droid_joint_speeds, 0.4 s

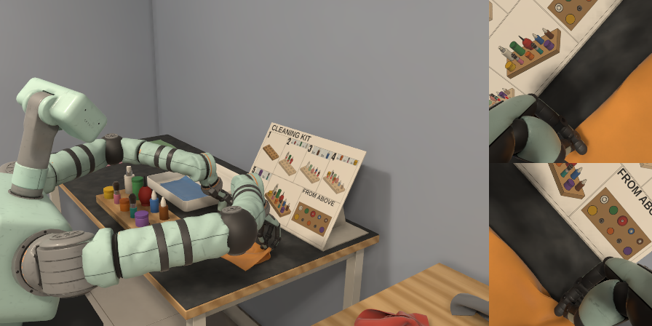R joints 106 45 -81 79 95 -82 85, 675 -88 824, -16 -1 -99, 99 1 -16, 0, tips 10 42 100, 17 34 101, 3 50 105. L joints 105 49 -80 84 94 -83 87, 664 101 824, -16 0 -99, -99 -1 16, 0, tips 9 -48 98, 17 -33 101, 3 -58 104. Torso joints 109. Base. Camera -42 -1032 1461, 54 78 -32, 82 -57 0

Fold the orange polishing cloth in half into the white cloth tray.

[0.00, 0.00, 0.00, 0.00, 0.00, 0.00, 0.00, 0.60, -0.001, -0.048, 0.010, 0.001, 0.043, 0.007, 0.000, 0.025, 0.004, 0.00, 0.00, 0.00, 0.00, 0.00, 0.00, 0.00, 0.63, 0.000, 0.045, 0.010, 0.001, -0.041, 0.004, 0.000, -0.007, 0.004, 0.000, 0.000, 0.000, 0.000]
